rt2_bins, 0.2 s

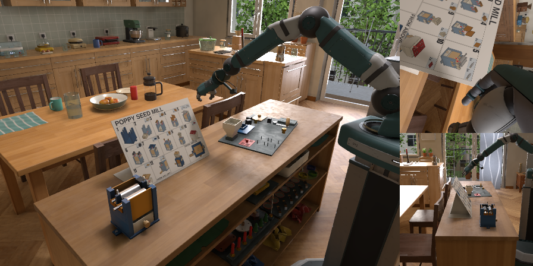R 286 -699 1065, -37 -58 -73, 91 -40 -14, 21, tips 15 22 125, 15 72 126, 7 43 74. Base. Camera 985 391 1474, -47 -78 -42, -85 52 1

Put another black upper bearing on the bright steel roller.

0 127 128 128 128 128 128 200 128 128 128 128 128 128 128 128 128 128 128 116
